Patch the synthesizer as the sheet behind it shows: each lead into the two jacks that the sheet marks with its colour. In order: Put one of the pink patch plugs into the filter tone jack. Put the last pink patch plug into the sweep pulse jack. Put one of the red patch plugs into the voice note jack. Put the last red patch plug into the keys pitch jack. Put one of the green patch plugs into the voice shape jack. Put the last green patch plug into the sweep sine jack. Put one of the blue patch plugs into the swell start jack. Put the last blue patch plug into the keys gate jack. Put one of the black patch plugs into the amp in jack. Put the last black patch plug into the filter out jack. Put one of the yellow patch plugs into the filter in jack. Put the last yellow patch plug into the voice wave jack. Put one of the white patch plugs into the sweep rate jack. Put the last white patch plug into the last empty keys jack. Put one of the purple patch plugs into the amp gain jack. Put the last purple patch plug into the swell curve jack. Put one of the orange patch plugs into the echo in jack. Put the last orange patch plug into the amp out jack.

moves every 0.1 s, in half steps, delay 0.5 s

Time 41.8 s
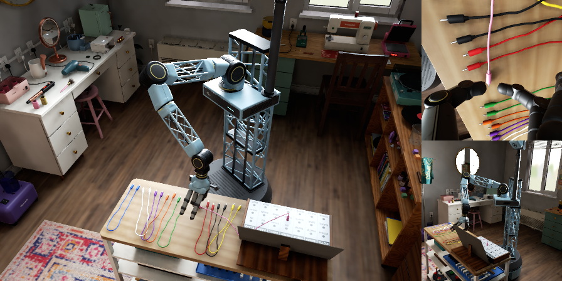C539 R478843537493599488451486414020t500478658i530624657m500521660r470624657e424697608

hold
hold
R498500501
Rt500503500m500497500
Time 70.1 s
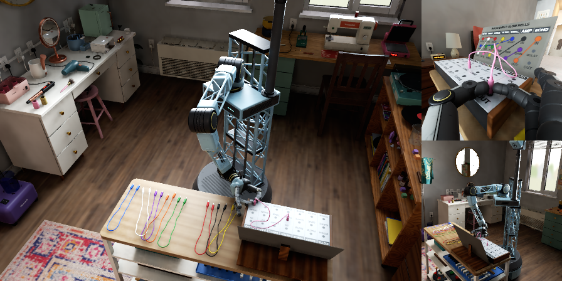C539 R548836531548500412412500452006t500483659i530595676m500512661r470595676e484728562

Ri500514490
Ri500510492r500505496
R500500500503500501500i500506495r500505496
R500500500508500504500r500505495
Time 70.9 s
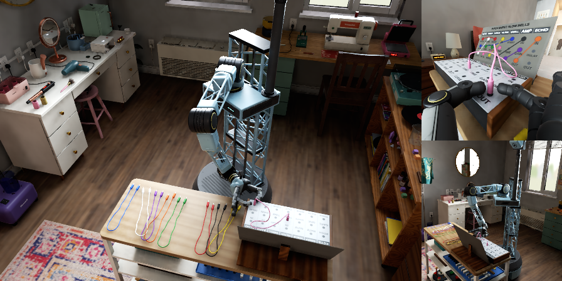C539 R548836531547500412412500453020t500477658i530622659m500520660r470620661e484728562

R504496499542502523500
R501496497543502525500
R502496499543500525500e564374520
R502496499543500525500
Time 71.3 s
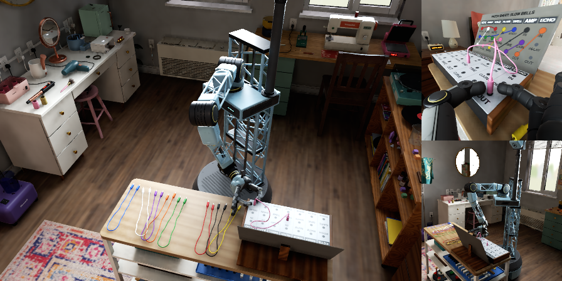C539 R548836530546518413412500453020t500477658i530624657m500520660r470620661e485718562

R501496497543502525500
R501496497541502526500
R501496497542500528500
R501496497544500527500
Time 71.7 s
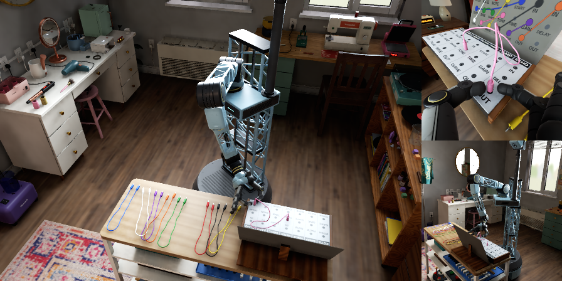C539 R548836530538553425411499454020t500477658i530624657m500520660r470621661e497688565

R501496496544500527500
R501498496542500528500
R504498494541500526500
R504496494541502526500
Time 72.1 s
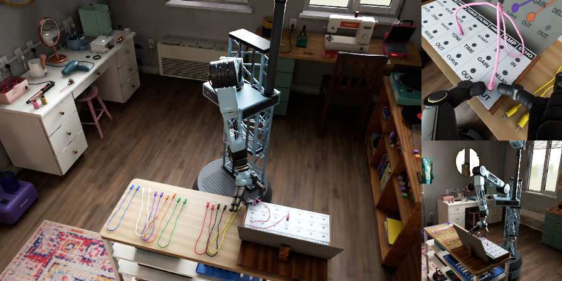C539 R548836530528576441411498455020t500477658i530624657m500520660r470621661e507672569

R501496496538500524500
R502498495533500522500
R501500496523500517500
R499500496512498510500e534514501
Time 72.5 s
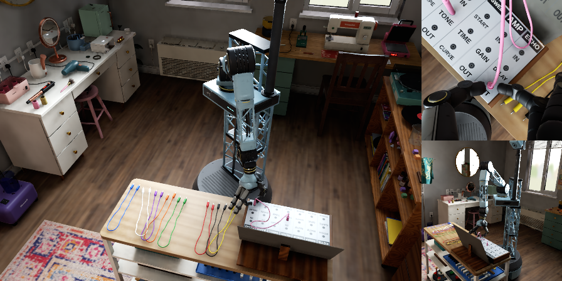C539 R548836531510595471411496454020t500477658i530624657m500520660r470621661e530658576

R497500499506498504500
hold
hold
hold
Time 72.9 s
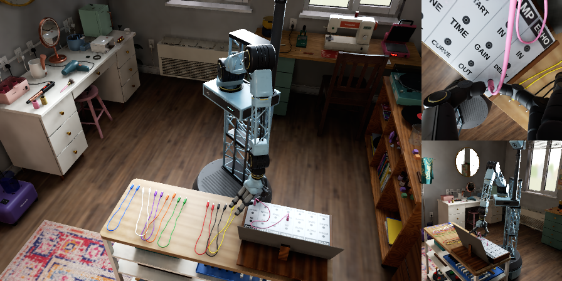C539 R548836531498600493412495454020t500477658i530624657m500520660r470621661e544658578

hold
R499500498
hold
Rt500502500m500498500r500504496
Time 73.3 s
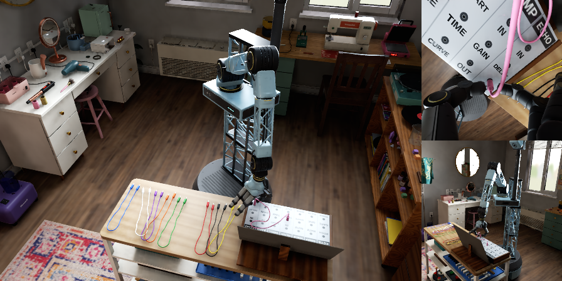C539 R548836531495600497412494453020t500477658i530624657m500520660r470621661e548660578

R500500500t500505500m500495500
hold
Rt500504500m500495500
Rt500499500m500495500
Rt500498500m500495500
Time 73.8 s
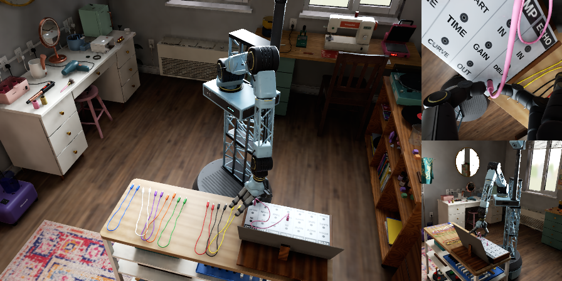C539 R548836530495600497412494452020t500477658i530624657m500520660r470621661e548660578

Rt500499500m500499500
Rt500508496i500497503m500490494r500503498
Rt500516491i500493506m500479485r500499501
Rt500521487i500493506m500472479r500495504
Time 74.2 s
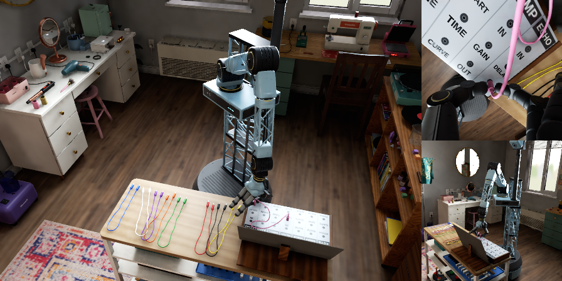C539 R548836530495600497412494452010t500481658i530624657m500514660r470620661e549660578

Rt500519488i500492506r500491507
R498496501t500520488i500492506m500472480r500491506
R498492501i500492506r500492505
R500486500i500492505r500492505
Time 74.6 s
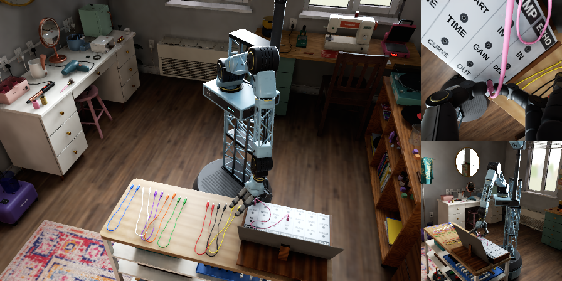C539 R548836530495600497412494452007t500481657i530623658m500512659r470621660e548660578

R498480501i500492505r500492505
R498478501i500493504m500471479r500492505
R500480500i500493504r500494503
R500462500
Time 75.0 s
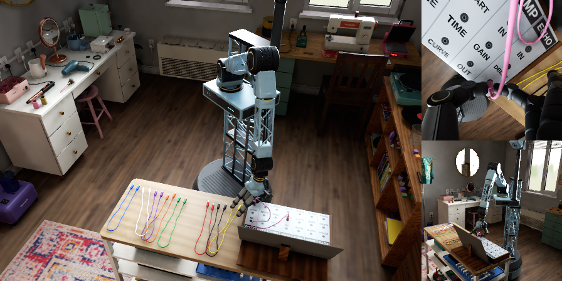C539 R548836530495600497412494452005t500483657i530613666m500511659r470611668e548660578

R500438500i500495502r500497501
R501420502501502502500r500496502
R503418501501504502500i500497501r500496502
R518426496500506500500i500496502r500496501
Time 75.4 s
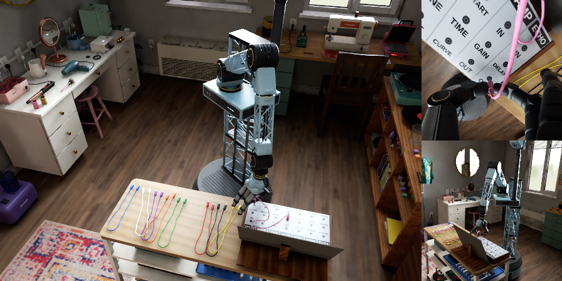C539 R548832530495600497412494452005t500483657i530604672m500512659r470602673e548657580

R535438490499510498500
R567462480500512500500
R597484474498514501500
R614498470498514501500
